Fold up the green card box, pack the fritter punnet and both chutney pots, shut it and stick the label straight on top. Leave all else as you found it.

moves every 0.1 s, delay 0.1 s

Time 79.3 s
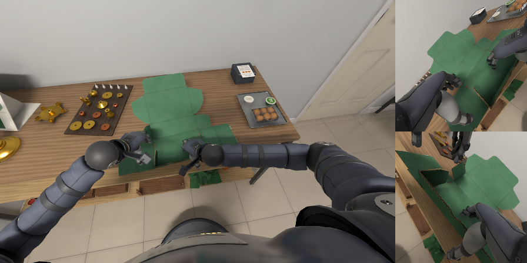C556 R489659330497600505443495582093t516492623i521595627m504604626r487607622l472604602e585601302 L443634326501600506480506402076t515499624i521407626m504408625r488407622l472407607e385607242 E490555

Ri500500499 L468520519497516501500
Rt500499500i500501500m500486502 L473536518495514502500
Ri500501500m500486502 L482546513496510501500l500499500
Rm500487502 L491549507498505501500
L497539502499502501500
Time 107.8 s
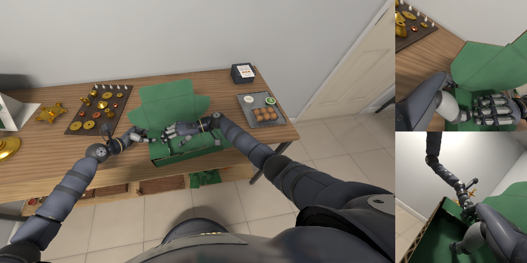C556 R468652344436575484427434481071t516508625i521593625m504594625r488593622l473592608e558613298 L446644351592537517529470409068t516489624i521401626m504411625r488401622l472411609e393614241 E490555

Rt499490499m500497500 L473494502490502497500t503461489i499524499m501516498r500506501l500504500
Rt498488499 L472496497493498498500t499512502i500493498m500502501r500503499l500505500
Rt498487499 L484499498497498499500i501493498m500495502r500509499l500505500
Rt497486499i501499500m500496501 Li501498499r500510499l500504500
Rt497485499 Lm500499500r500511500l500503500
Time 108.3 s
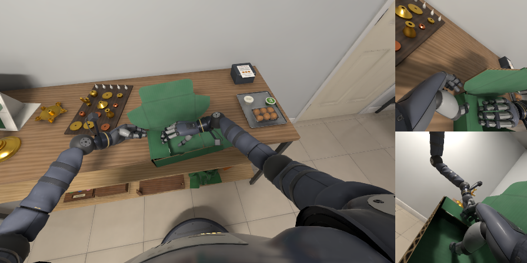C555 R468652345436575484427434481071t516507624i521592625m504593625r488593622l473593608e558613298 L438642351593535510525458413048t516479624i521413626m504420626r488411622l472416609e388609246 E490555

R500501501t497485498 L500501501
Rt497483498
Ri499501500 Li500501500
Rt497486498 L500500501
Rt497487497m500501500
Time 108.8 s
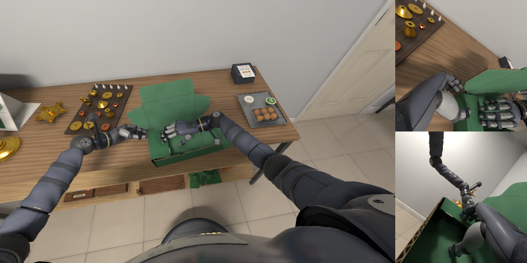C556 R468650344436575484427434481074t516502625i521592625m504590626r488593622l473593608e558613298 L438642351593535510525458413050t515485625i521420626m504421625r488420622l472418609e388609245 E490555

R502507501 L500501499498498499500
R502513500t498493499i500499501 L498502491492494497500
R502516498t499502501i500496501m500499500 L496503484486489494500
R501516497t499504501i500495501 L496504482484487493500
Rt500504500i500494500m500496500 L500506479486486494500
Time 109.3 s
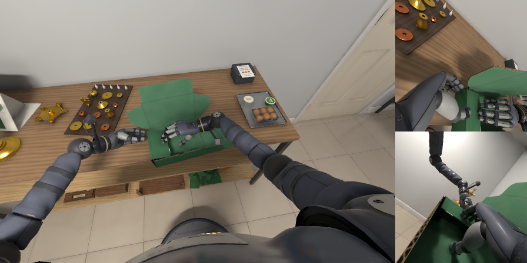C555 R469652345436576484427434481069t515508625i521591626m504593626r488593622l473593608e558613298 L436642347594531517532445423050t515485625i521420626m504421625r488420622l472418609e385608242 E490555

R497512498 L508506471493483497500
Ri500499500m500498500 L517503468499483499500
Rt499490500i500501500 L525499480501490499500
Rt499488500i500502500m500501500 L524499496
Rt500487500i500502500 L513500503500499500500
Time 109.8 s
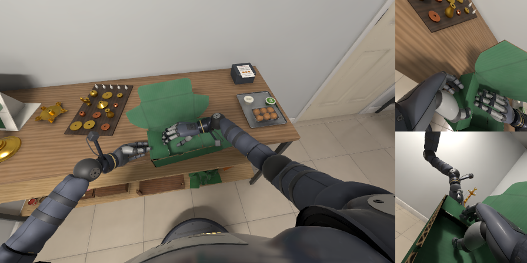C555 R469653345436575484427434481056t514518625i521588626m504590625r488593622l473593608e557614298 L444644335589529536546437437050t515485625i521420626m504421625r488420622l472418609e386610226 E490555

Rt501487500
Rt500487500i500502500
Rt500487500 Li500502500
R499507498500500498500t500486500
R497509498502500492500 L503502502
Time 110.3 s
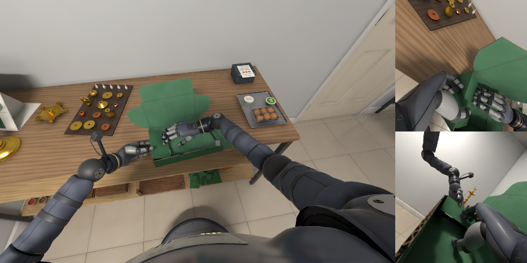C556 R469653345436576484427434481060t515516624i521591626m504591625r488593622l473593608e558614298 L446643335588529537547438438051t515485625i521419626m504421625r488420622l472418609e389612225 E490555

R495511498503500486500m500501500 Li500503500
R494512498503500484500 L504502502
R494513498504500484500 L504502503499502500500
R494515498504500484500 Li500504500
R495516498503501484500 L504502504500502499500
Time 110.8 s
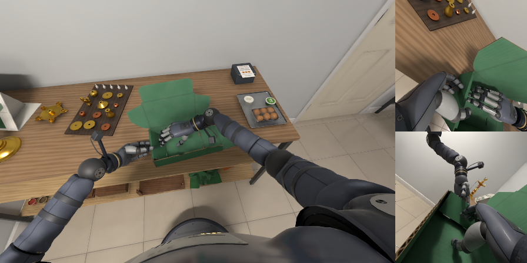C555 R467655345457590490413455477061t516516624i521592626m504592625r488593622l473593608e560611301 L446643336588530537547438438050t515485625i521419625m504421625r488420622l472418609e389612226 E490555

R495517498503501484500 L504502504500502499500
R495518498503500484500 Li500504500
R495519498503500484500 L505501504
R497519498503500487500e492494508
R499518498502500493500e496498503 Li501504500
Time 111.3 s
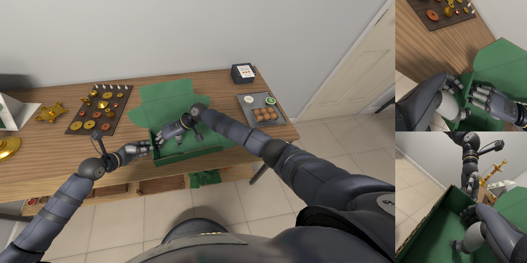C555 R464657345484599497404484476062t517513624i521591626m504588625r488593622l473593608e557606308 L446644336588530537547438437050t515485625i520420625m504421625r488420622l472418609e389612227 E490555

hold
hold
R501516498499500499500 L507501504
R500516498t498487501i500503500m500509501r500502500l499503499
R499516498499499499500t499481500i500508499m500514500r500508500l499507497 L508501505
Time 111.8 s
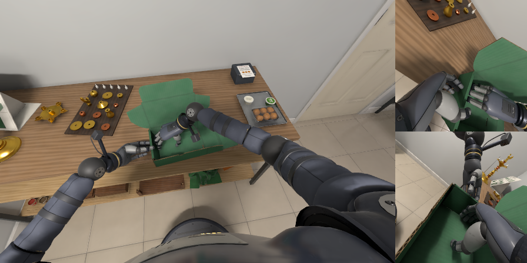C555 R464657345489599499403489477060t516513624i521591626m504585625r488592622l473593608e556604310 L446644336588530537548438438050t515485625i521421625m504421625r488420622l472418609e389612227 E490555

R499516498t499477499i500513499m500518500r500512500l499510495 L509501505
R498517498499499499500t499476497i500510499m500518499l500508496 L510501505i501504500
R499517498t498473495i500506499m500521498r500508499l500506497 L511501505500503498500
R498517497499499500500t498474493i500505499m500522497r500508499 L511502505
R496516496t498477492m500522495r500508499 L512501505
